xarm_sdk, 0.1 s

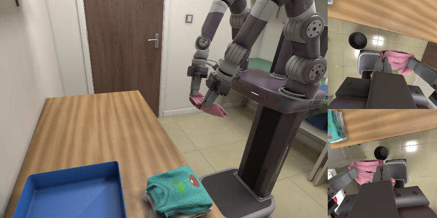R 397 -47 987, 20 27 -94, 3 -96 -26, 7. L 395 61 986, 21 -25 -95, -2 -97 25, 6. Base. Camera 849 679 1326, -35 -82 -45, -93 36 5
right.set_servo_cartesian([396.6, -47.3, 987.1, -164.3, -11.9, -1.2])
right.set_gripper_position(59)
left.set_servo_cartesian([395.1, 60.9, 985.7, 165.0, -11.8, 1.9])
left.set_gripper_position(58)
base.move(0.0, 0.0, 0.0)

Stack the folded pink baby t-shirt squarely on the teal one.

right.set_servo_cartesian([395.6, -45.2, 987.7, -164.5, -11.9, -1.2])
right.set_gripper_position(45)
left.set_servo_cartesian([394.3, 63.0, 986.2, 164.9, -11.8, 1.9])
left.set_gripper_position(46)
base.move(0.0, 59.5, 0.1)
